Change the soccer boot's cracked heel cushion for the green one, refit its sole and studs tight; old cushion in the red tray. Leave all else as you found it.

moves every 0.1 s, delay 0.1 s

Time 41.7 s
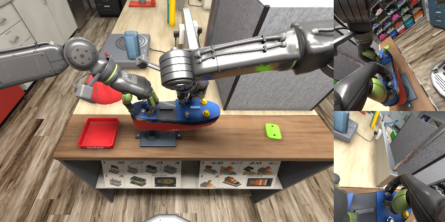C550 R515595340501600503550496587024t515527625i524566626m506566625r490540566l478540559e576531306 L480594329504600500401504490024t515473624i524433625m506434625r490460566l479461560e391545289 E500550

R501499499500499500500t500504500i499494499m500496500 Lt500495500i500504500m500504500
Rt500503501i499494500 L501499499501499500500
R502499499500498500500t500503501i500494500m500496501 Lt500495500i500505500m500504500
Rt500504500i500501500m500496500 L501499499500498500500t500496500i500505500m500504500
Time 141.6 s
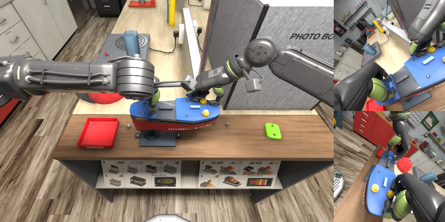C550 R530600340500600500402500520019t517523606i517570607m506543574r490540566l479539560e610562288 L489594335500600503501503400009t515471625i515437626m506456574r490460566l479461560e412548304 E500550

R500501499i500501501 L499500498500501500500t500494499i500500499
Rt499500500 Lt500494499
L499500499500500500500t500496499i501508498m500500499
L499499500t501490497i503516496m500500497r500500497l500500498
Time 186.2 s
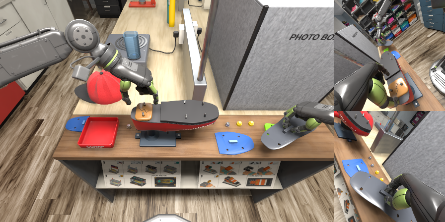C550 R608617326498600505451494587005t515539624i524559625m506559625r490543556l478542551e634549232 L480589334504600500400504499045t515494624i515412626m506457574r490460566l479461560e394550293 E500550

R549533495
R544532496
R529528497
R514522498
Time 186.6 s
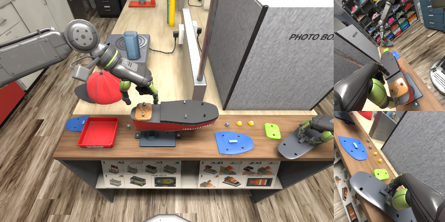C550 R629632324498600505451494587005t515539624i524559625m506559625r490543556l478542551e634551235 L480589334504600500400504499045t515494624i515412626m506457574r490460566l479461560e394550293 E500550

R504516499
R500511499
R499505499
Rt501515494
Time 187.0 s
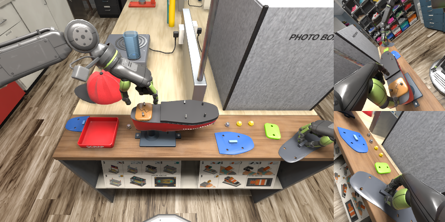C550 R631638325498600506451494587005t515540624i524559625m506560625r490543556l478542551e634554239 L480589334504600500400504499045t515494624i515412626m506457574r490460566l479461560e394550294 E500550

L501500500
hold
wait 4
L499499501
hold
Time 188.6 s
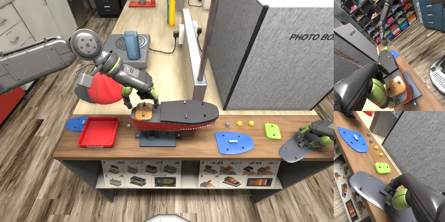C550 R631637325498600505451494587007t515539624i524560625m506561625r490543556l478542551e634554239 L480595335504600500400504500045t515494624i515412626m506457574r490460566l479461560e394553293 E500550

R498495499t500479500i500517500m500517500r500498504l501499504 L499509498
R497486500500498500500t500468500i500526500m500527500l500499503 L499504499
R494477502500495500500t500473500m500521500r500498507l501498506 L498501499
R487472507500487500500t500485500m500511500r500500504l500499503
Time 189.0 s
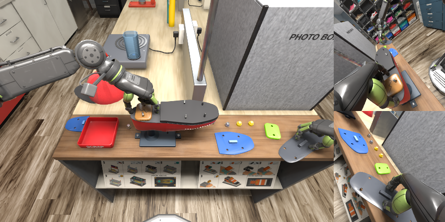C550 R630635324498600505449494586042t515520624i524577626m506578625r490541559l478541553e633553238 L480600334504600500400504500045t515495624i515412626m506457574r490460566l479461560e394556293 E500550

R479472513500479500500r500500504l500500503
R473480517499471500500l500500502
R469490520499467500500r500500502e493513541 Lt501501500
R468503521499466500500r500500502e488513549
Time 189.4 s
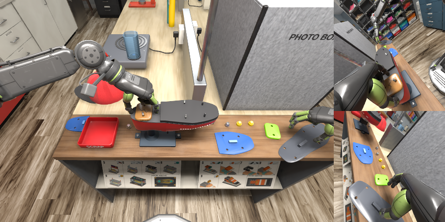C550 R623625330497600504427495568068t515505624i524588625m506588625r490541564l478540558e633555244 L480600335504600500400504500045t515494624i515412626m506457574r490460566l479461560e394556293 E500550

R470511519499468499500l501500501
R476514514499475499500r500499501
R483511509499483499500 Lt500501500
R491506503500491500500
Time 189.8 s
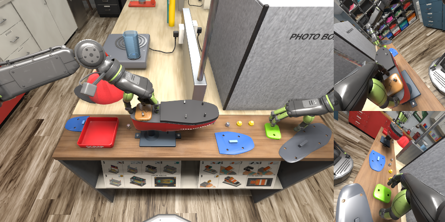C550 R611628337496600501404496528068t515505624i524588625m506588625r490541566l479539559e627560263 L480600334503600500400503500045t515494624i515412626m506457574r490460566l479461560e394555293 E500550

R496502500
hold
hold
Lt500501500
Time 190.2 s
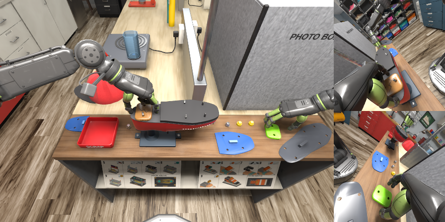C550 R609631339496600501402496520068t515505624i524588625m506588625r490540566l479539559e625562266 L480600334503600500400503500045t515494624i515412626m506457574r490460566l479461560e394555293 E500550

hold
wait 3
R497498499 L498500498
hold
Lt500502500
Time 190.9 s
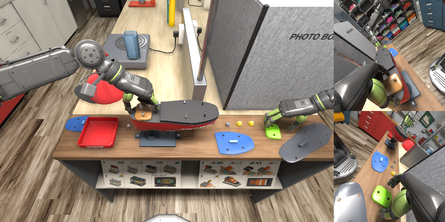C550 R608631339496600501402496521068t515505624i524588625m506588625r490540566l479539559e625562266 L480600334503600500400503500045t515494624i515412626m506457574r490460566l479461560e394556293 E500550

L499500499
hold
R499499499
R497507498 L499501499
R495516497 L499502499
R496517498
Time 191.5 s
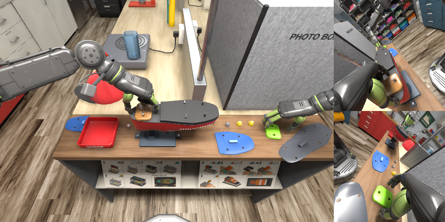C550 R607633338496600501402496520068t515505624i524588625m506588625r490540566l479539559e625562266 L480600334503600500400503500045t515495624i515412626m506457574r490460566l479461560e394556293 E500550

R498513499
R499506499
R499502499 Lt501501499
hold
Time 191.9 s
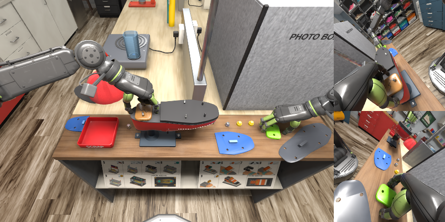C550 R607638338496600501402496521069t515505624i524588625m506588625r490540566l479539559e624565267 L480600334503600500400503500046t515495624i515412626m506457574r490460566l479461560e394556293 E500550

Lt502501500
Lt501495501i500503500
Rt500501500 Lt501488501i501510500m500500497r500499498l500500498
R499500499500500500500 Lt501484500i501514500r500500497
Lt500487500i500509500m500500497r500500497l501500497
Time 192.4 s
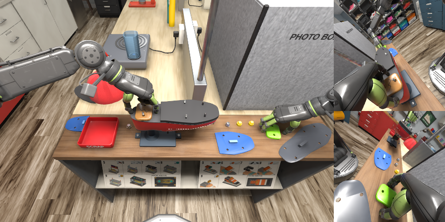C550 R607638338496600501402496521069t515505624i524588625m506588625r490540566l479539559e624565268 L480600334503600500400503500042t515493624i515415626m506457573r490460565l479461559e394556293 E500550

Lt500491500i500502500m500500497r500500497
Rt500507500i500494500m500495500 Lt500490500i500503500m500500497r500500497l501500497
Rt500506500 L500501499500499500500t501488499i501505499m500500497r500500497
R499499499500501500500t500506500i500495500m500495500 L499501499500498499500m500500497r500500497l500500498
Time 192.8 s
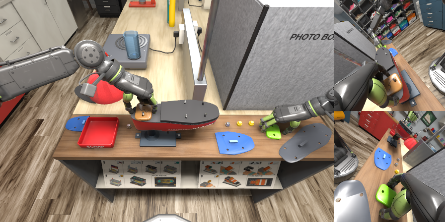C550 R607638338497600501402497521068t515505624i524587625m506587625r490540566l479539559e624565268 L480600334503600500400503500039t515492625i515419626m506457569r490460562l479461556e394556293 E500550

Rt500506500i500495500m500495500 L499500499500499499500m500500497r500499497l500500498
R499499499500501501500t500506500i500495500m500495500 L500500499i500505500m500500497l500500498
Ri500495500m500495500 Lr500499498l500499498
Rt500505500i500495500m500495500 Lm500499498r499499498
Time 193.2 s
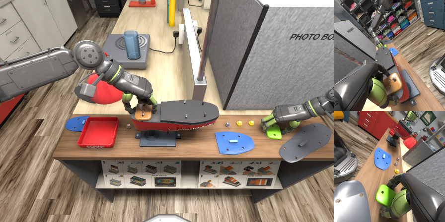C550 R607638338497600501402497522055t515510624i524580625m506580625r490540566l479539559e624565267 L479600334503600500400503498038t515491624i516418625m507457565r491459558l479461553e393556292 E500550

Rt500501500i500495500m500495500
Rt501503500i500499500m500499500 Lm500499499r499499499l500499499
Rt501508500i499499500m500499499r500500499l500500499 Lm500499499r500498499
Rt501514499i499497499m500497499r500500497l500500497 Ll500499499
R500498499i499496499m500496499 L500499499
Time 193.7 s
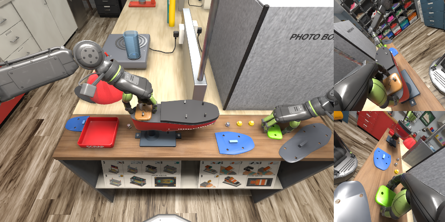C550 R607638338496600501403496522051t515511624i524577625m506577625r490540566l479539559e624565267 L479600334503600500400503498039t515491624i516418626m506455563r490458556l478459551e394556292 E500550

R499497499t501513499i500494499m500494499r500500497 L500497499e501496501
R499495499i500493499r500500497l501501498 L501495499
R500493499l501501498 L501494499i500506500
R500492499r500500497l500501498 L500493498t500485499i500510499
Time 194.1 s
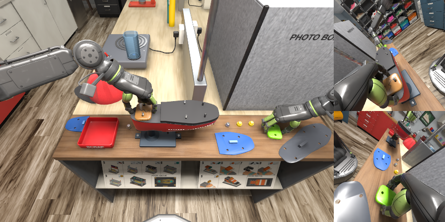C550 R607637338496600500403496522049t515513624i524577625m506577625r491540561l479540555e625565267 L480599334504600500400504498033t516486624i516419626m506455563r490457556l478459551e393555292 E500550

R499491499 L498492498t500488499i500511499
R498490499r499500497l500500498 L498491499i501512499
R498490499 L499491499
R499490499r500501498l500501498 L499491499
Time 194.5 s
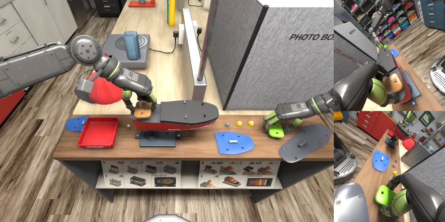C550 R607634338496600501403496522049t515513624i524577625m506577625r490540558l479541553e625563266 L480596334504600500400504498031t515484624i515420626m506455563r490457556l478459551e393554292 E500550

R499490499 L499490499
R499493499 L499489499
R499496499t500512499r499501499 L499489499
L499490499
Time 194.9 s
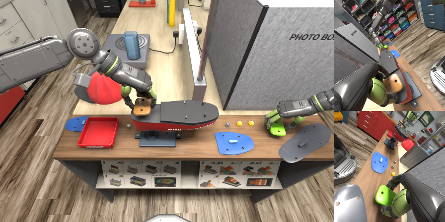C550 R607631338496600501403496522049t515513624i524577625m506577625r491541557l478542552e626562265 L480592334504600500400504498031t515484624i516420626m506455563r490457556l478459551e393552292 E500550

L499491500
Rr500502499l500500499 L499494499
L499497499
hold
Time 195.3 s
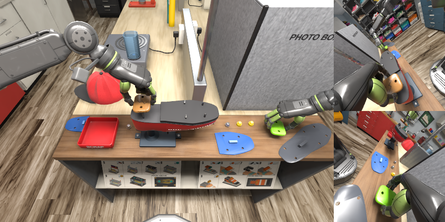C550 R607631338496600501403496522049t514513624i524577625m506577625r490542556l478542551e626562265 L480589334504600500400504498031t515484624i516420626m506455563r490457556l478459551e393551293 E500550

hold
hold
R490491499 L487497499500495500500
R479482499 L473495500500488501500
R465473499501499500500 L456496501500480501500
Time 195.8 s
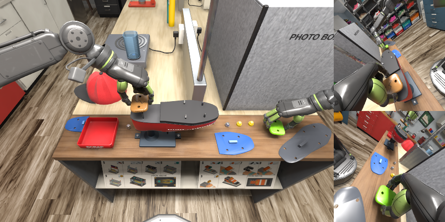C550 R604629338496600500403496522049t514513624i524577625m506577625r490543556l478542551e625562264 L476589334504600500400504493031t515484624i516420626m506455563r490457556l478459551e392551291 E500550

R455469499501498500500e501496500 L444501501500472501500e465494460
R450467499500497500500e499489506 L443516501500462502500
R450468500500497500500 L451533501499456502500
R452468501 L461544501499454502500
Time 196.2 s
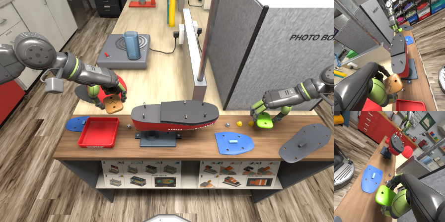C550 R588618338496600501402496519049t514513624i524577625m506577625r490543556l478542551e627558264 L456591335502600501411502455031t515484624i516420626m506455563r490457556l478459551e378549275 E500550

R453470500500498501500 L467547501499453502500
R452470500501498501500 L469549501499453501500t502488498e495520487
R451468500501498500500 L469550501499454501500e499521495
R450467499500498500500 L475540501499463501500
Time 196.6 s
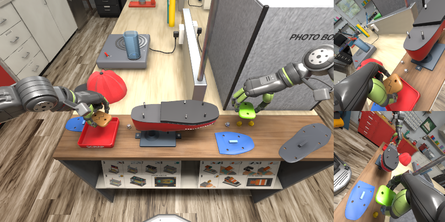C550 R567605339496600501401496516049t514513624i524577625m506577625r490543556l478542551e625555269 L440612336500600499460499408031t515484624i516420626m506455563r490457556l478459551e373555265 E500550

R449468499500498501500e485488525 L484528501500475501500
R447474499501498501500e482488527 L492516500500487501500
R445481499501497501500e478491529 L498506499500495501500
R443489499500497501500e474495531
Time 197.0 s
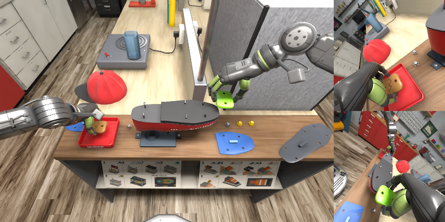C550 R545592339496600502401496513049t514513624i524577625m506577625r490543556l478542551e619550280 L433625336500600498499498400031t516483624i516420626m506455563r490457556l478459551e374560265 E500550

R442496499500497500500e470497532 L500500499
R441498500501498500500e468496530
R441499500501498501500e463494530
R441499499501497501500
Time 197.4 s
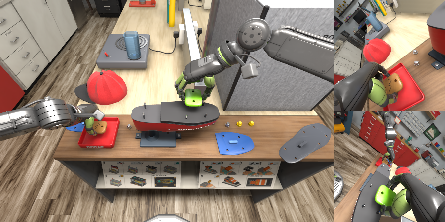C550 R517589339496600502400496509049t514513624i524577625m506577625r490543556l478542551e606548293 L432626336499600498500498400031t516483624i516420626m506455563r490457556l478459551e374560265 E500550

R441498499
R443498499501498501500
R446499499501497501500e455497520
R457501499 Lt500489498
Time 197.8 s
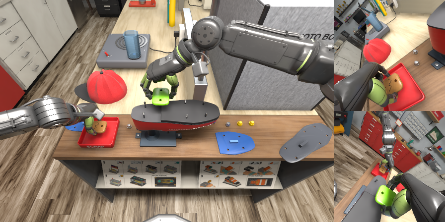C550 R491589339495600502400495505049t514513624i524577625m506577625r490543556l478542551e588546304 L433625336499600498500498400031t516483624i516420626m506455563r490457556l478459551e374560265 E500550

R472503499501499500500
R488504499
R497501499
hold
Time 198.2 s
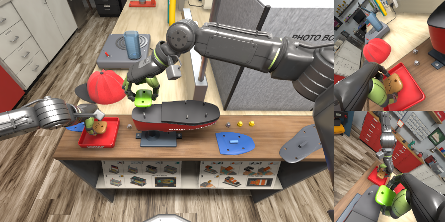C550 R481591339495600503400495503049t514513624i524577625m506577625r490543556l478542551e576546309 L433626336499600498500498400031t516483624i516420626m506455563r490457556l478459551e375560265 E500550

Rt502512499i499494500
hold
hold
hold
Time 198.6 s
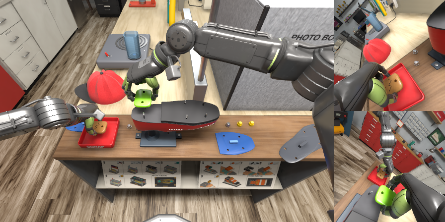C550 R480591339495600503400495503049t515513624i524577626m506577625r490543556l478542551e576546309 L433626336499600498500498400031t516483624i516420626m506455563r490457556l478459551e374560265 E500550

L501498499
R503498499 L502498499
L503498499
R502499498
hold
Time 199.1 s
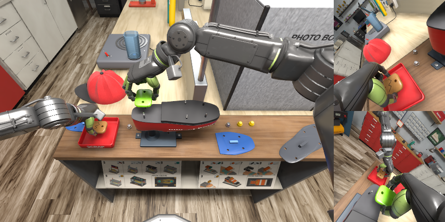C550 R481591339495600503400495503049t515513624i524577626m506577625r490543556l478542551e576546309 L433626336499600498500498400031t516483624i516420626m506455563r490457556l478459551e374560266 E500550

Rt500512499i500494499 L501498499
hold
R501499494499499501500 L501505501
R502501486499498501500 L500514503500501500500
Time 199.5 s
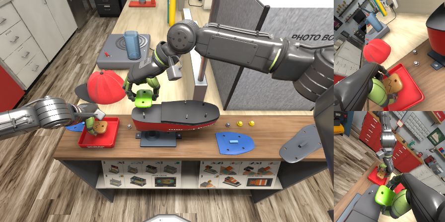C550 R481591339495600503400495503049t515513624i524577625m506577625r490543556l478542551e576546309 L433625336499600498500498400031t516483624i516420626m506455563r490457556l478459551e374560266 E500550

R502504484498498501500 L500519502
R502506487 L501518500
R501508491499499500500 L501514499
R501510496 L501510499
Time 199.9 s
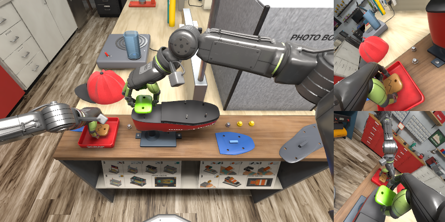C550 R481593333494600500400494501049t515513624i524576625m506577625r490543556l478542551e579548308 L433633338499600498499498400031t516483624i516420626m506455563r490457556l478459551e375563267 E500550

R501512499 L501506499
R501513499e499505501
R501512499e500503500 L501500499
R501509499
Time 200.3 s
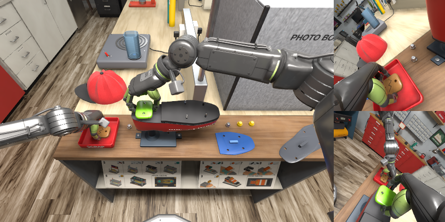C550 R481598332494600500400494500049t515513624i524576625m506577625r490543556l478542551e579550308 L433636338499600498499498400031t516484624i516420626m506455563r490457556l478459551e376565267 E500550

R501505499
R501503499
hold
hold
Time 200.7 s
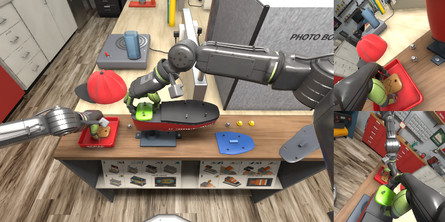C550 R481600333494600500400494500049t515513624i524576625m506577625r490543556l478542551e578551309 L433636338499600499499499400031t516484624i515420626m506455563r490457556l478459551e376565268 E500550

hold
R501501499t500508499i500497499m500497499 L500499499t500493499i501507499
R501499499t500502500i500499500m500499500 Lt500498500i500502500
R501498499t500498500i500501500m500501500 L501498499t500502500i500498500
R502497499t500496500i500503500m500503500 L501497499t500503500i500496500
Rt500494500i500508500m500508500r500499501l500500501 L501496499t500507500i500493500m500500501r500501501l500500501
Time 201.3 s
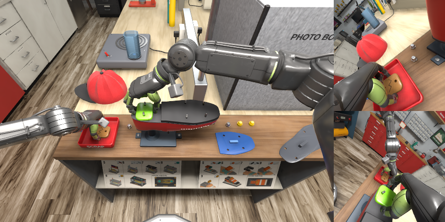C550 R481600333494600500400494500052t515511624i524578625m506578625r490543556l478542551e578550308 L433636338499600498499498400034t516486624i516419626m506455563r490457556l478459551e376565267 E500550

R501495498t500492500i500511500m500510500r500498504l500499504 L501494499t500510500i500492500m500501505r500502504l500501503
R501489498t500496500i500508500l501497504 L501485499t500507500i500496500m500502507l501503504
R501481499r500499507l500499504 L501476499m500502508r500501506l501502505
R501474499t500501500m500501500r500499505l500500502 L501473499m500500506l501500503
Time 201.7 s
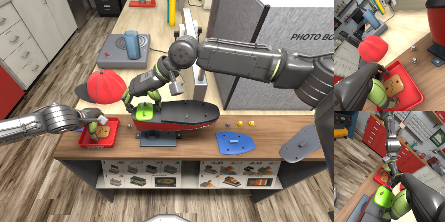C550 R481597332494600500400494500069t515504624i524588625m506588625r490541559l478540554e579550308 L433631337499600498499498400045t515494624i516411626m506457568r490459559l478461554e375564267 E500550

R501470499r500500504l501500502 L500477500i499500500m500500504r500500502l500500502
R501474499r500500502l501500502 L501486500r500500502l500500502
R501481499r500500502 L501493499m500500501r500500502
R501490499l500500502
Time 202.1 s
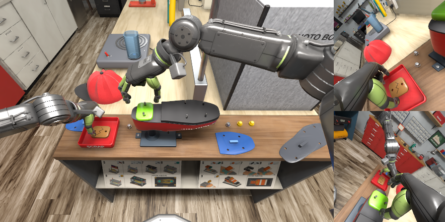C550 R481587333494600500400494500068t515505624i524588625m506588625r490541564l479540557e578545308 L433624338499600498499498400045t516495624i515412626m506457573r490459563l478461557e374561266 E500550

Lr500500502l501500502
R501498499 Lm500500501
Rl500500501 Lr500501501
hold
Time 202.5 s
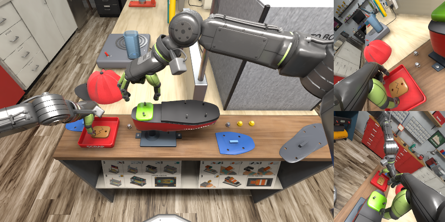C550 R481584332494600500400494500068t515505624i524588625m506588625r490540566l478540559e578544308 L433624337499600498499498400045t516495624i515411626m506457574r490459566l479461560e374560266 E500550

hold
R504488498t500512500i499488500m500488500e501492499 L500489500t499487501i500510500
R512477498500501500500l501499500e508487496 L496482502
R532479497500504500500t500511500i500488500m500488500e527490489 L482489510502500500500t500489500i501510500
R552487496500505500500t500510500i500488500m500488500e544496481 L467503518503499500500t500492500i500510500
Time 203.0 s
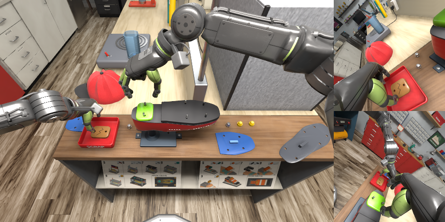C550 R483580332494600500400494501051t515514625i523579625m506580625r490540566l478539559e580541307 L432620338499600498499498400033t515486625i515419626m506457574r490460566l479461560e374559265 E500550

R564493496500506500500t500509500i500495500m500495500 L462512522503499500500t500498500i500506500
R567497496500506500500t500508500i500494500m500494500 L464517521503499500500t500498500i500505500
R566501495500507500500t500503500 L473516515i500504499
R566504495499508500500t500501499m500498499e546507461 L483512508502499500500t501494499i501508499m500500498r500500499l500500499
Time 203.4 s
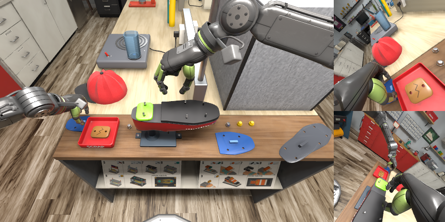C550 R508576331494600501401494510031t515524625i524570626m506570626r490540566l479539559e601541296 L417624347500600502500502400023t515480625i515427626m506457574r490460566l479461560e372559261 E500550

R565511495499509499500t501506498i500496499m500496498r500500499l500501499e541508459 L493506503t500498500i500501500m499500500r500500501l500500499
R562519495500511499500t500501500i500499500m500499500r500500501l500500501e536510457 L499501500t500499500i500498500l499500500
R560526495500513499500m500500501r500500501l500500501 Lm500500501r500500501l500500501e500499501
R560527496499514500500i500502500
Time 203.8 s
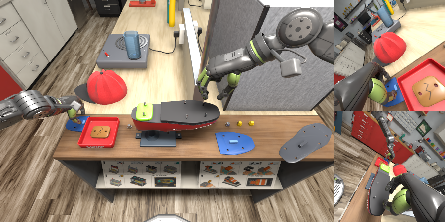C550 R535581330494600502403494524023t515528623i524566625m506566624r490540565l479539559e620545278 L412628350500600504501504400018t515477624i515431625m506457574r490460566l479461559e372560261 E500550

R560528496499514500500i500501500 L500498500l501500500
R559530496500514499500
R559529496500514499500
R559528496500514499500
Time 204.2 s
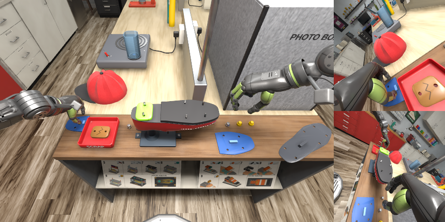C550 R561594328495600502410494544026t515526624i524567625m506567625r490540567l479539560e630550258 L412628350500600504501504400019t515477625i515429625m506457574r490460567l479461560e372560261 E500550

R559527496500514499500
R559528496500514499500
R558528496500514499500
R558528496500514500500
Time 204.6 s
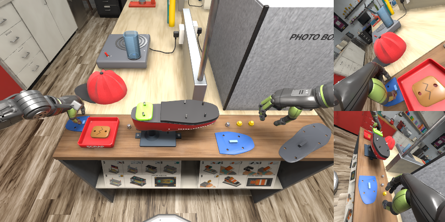C550 R587607327496600503421495562026t515526624i524567625m506567625r490540567l479539560e633551243 L412628350500600504501504400019t515477625i515429625m506457574r490460567l479461560e372560262 E500550

R559528496499514500500
R559528495499515499500
R556527496500514499500
R553525496500513499500
